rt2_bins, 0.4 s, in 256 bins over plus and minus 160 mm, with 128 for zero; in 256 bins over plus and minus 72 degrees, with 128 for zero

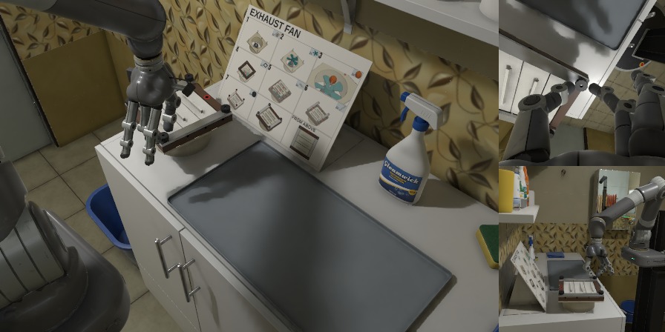R 485 220 136, -3 -1 -100, -97 -25 4, 25, tips 0 -25 176, 30 94 177, 0 23 178, -30 103 174. Camera 26 -463 809, 53 47 -71, 65 -76 -2

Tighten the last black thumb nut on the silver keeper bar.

0 128 128 130 128 128 191 196 128 126 128 128 144 118 128 130 128 128 140 118
